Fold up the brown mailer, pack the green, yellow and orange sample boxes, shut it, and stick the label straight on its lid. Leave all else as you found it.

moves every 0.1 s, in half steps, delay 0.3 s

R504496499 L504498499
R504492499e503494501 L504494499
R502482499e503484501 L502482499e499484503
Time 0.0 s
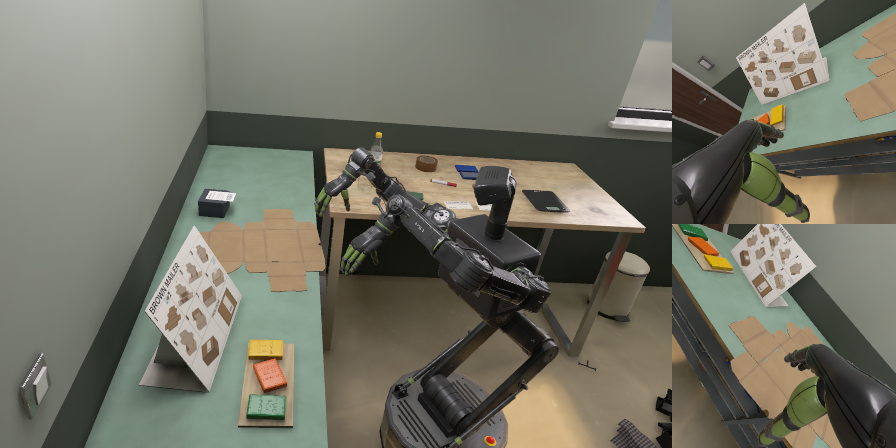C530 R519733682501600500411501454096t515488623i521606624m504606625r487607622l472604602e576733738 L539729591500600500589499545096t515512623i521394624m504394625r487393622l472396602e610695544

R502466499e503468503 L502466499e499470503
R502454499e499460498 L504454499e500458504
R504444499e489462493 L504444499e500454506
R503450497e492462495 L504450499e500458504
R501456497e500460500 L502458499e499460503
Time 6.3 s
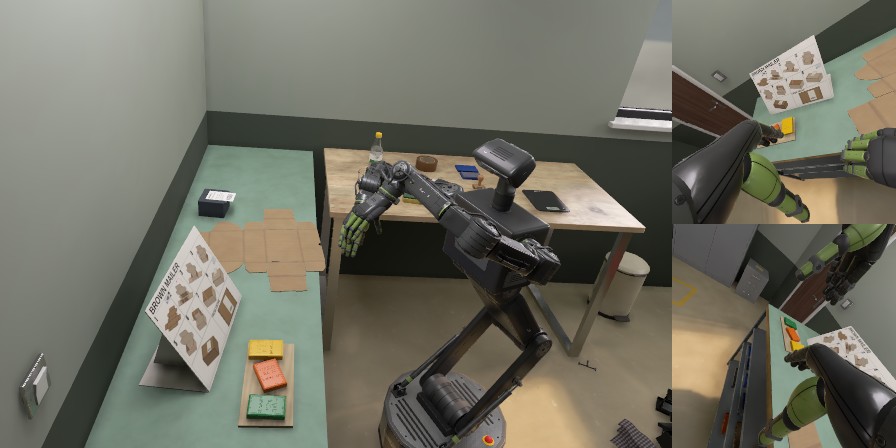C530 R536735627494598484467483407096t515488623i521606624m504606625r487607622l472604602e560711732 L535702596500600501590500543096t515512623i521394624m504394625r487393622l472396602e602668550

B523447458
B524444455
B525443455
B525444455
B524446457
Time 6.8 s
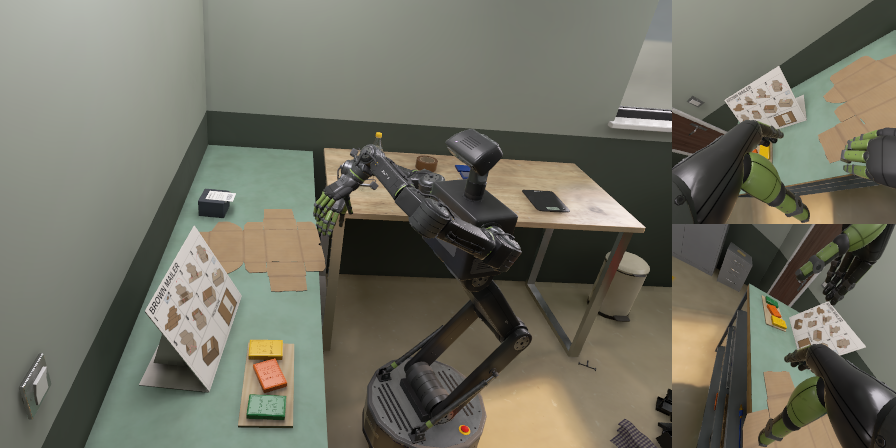C530 R515735663492598484454483413096t515488623i521606624m504606625r487607622l472604602e555711764 L510702632501600500595499530096t515512623i521394624m504394625r487393622l472396602e569668577

B522451460
B520456465
B516464471
B513472477
B509481484
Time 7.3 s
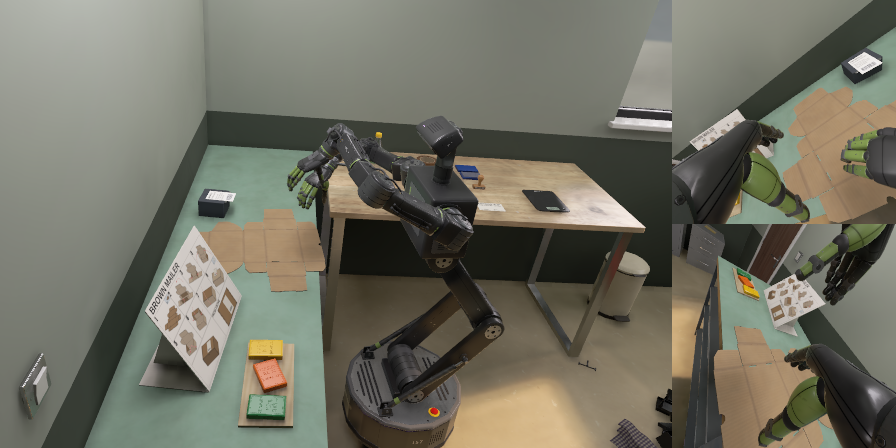C530 R498735707490598486441482421096t515488623i521606624m504606625r487607622l472604602e554711798 L488702677501600500599499514096t515512623i521394624m504394625r487393622l472396602e539668611

B504491493
hold
hold
hold
hold
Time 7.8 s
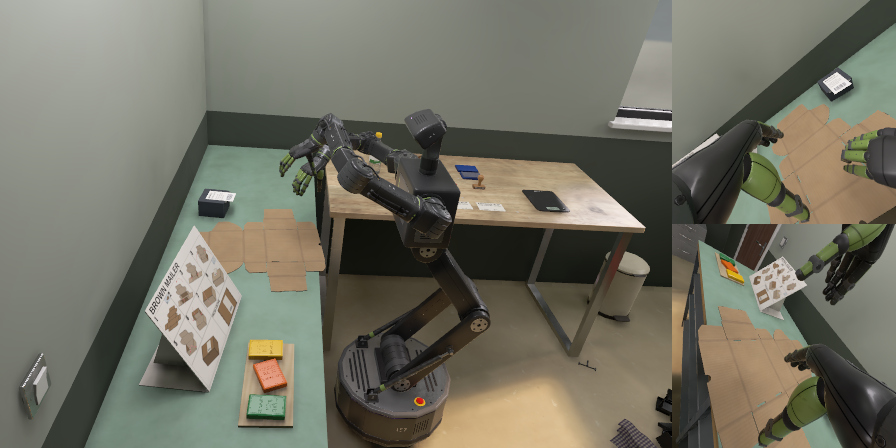C530 R494735724489598486436482425096t515488623i521606624m504606625r487607622l472604602e555711809 L482702695501600500600499508096t515512623i521394624m504394625r487393622l472396602e531668623

hold
hold
hold
hold
hold
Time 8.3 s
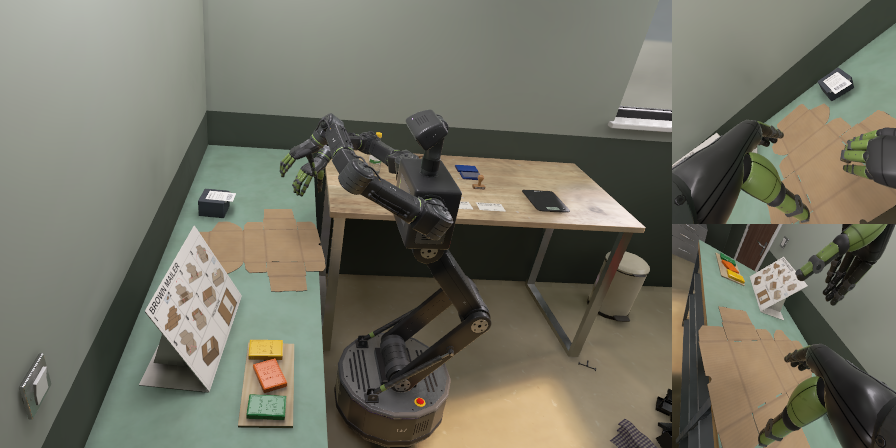C530 R494735724489598486436482425096t515488623i521606624m504606625r487607622l472604602e555711809 L483702694501600500600499508096t515512623i521394624m504394625r487393622l472396602e531668624

R481510512500502502500 L499528466502510504500
R458524526498506502500 L496558435501518508500
R447530528498506502500 L493572419503522510500
R448530526498506504500 L495572419503522510500
R451528530498508504500 L497570421503522510500e518552403
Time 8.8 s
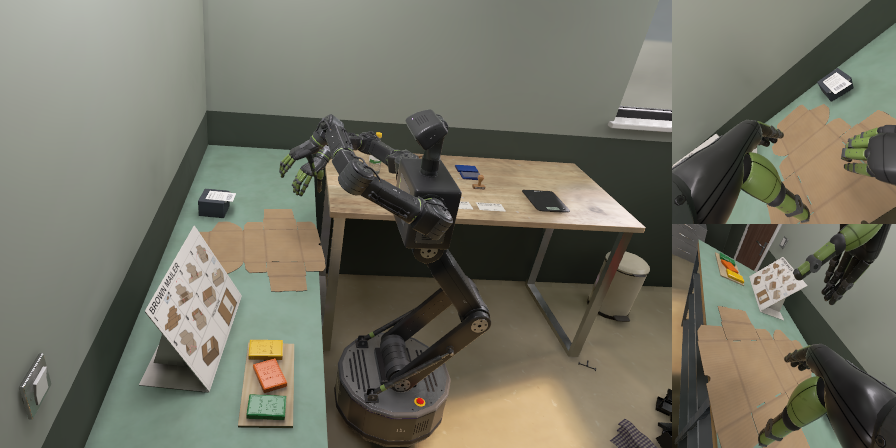C530 R491737726488598486435482426096t515488623i521606624m504606625r487607622l472604602e555712809 L482706690498600500600502504096t515512623i521394624m504394625r487393622l472396602e530673614

R453528532498508504500 L496568425501522510500e526552406
R451528532498506504500 L497568423501522510500e534556409
R449528530498506504500 L495570423503522510500
R449530528498506504500 L495570421503522510500
R451528528498506504500 L495570421503522510500
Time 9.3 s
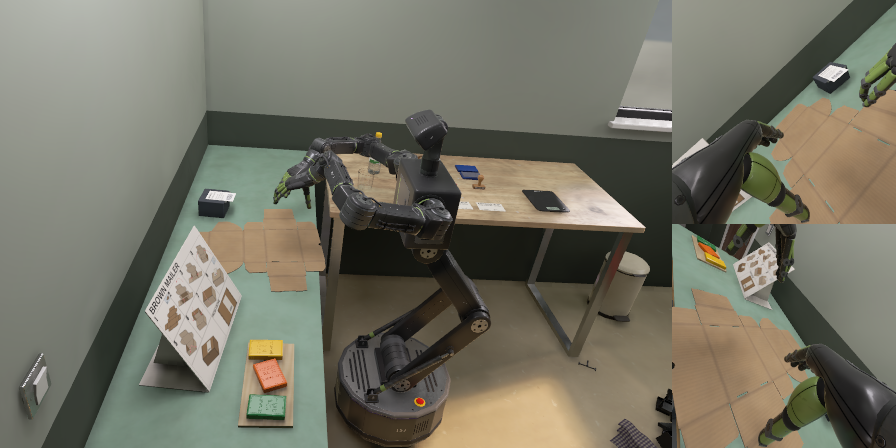C530 R477746734485598484431478431096t515488623i521606624m504606625r487607622l472604602e555715808 L480726669489599504598512483096t515512623i521394624m504394625r487393622l472396602e536688587

R451526530498508504500 L495570423503522510500
R451528530498508504500 L495570423501522510500
R456532526498506504500 L495568423501522510500e558534453
R464538521498504504500 L494570427503520510500
R481548512 L496580449503514506500
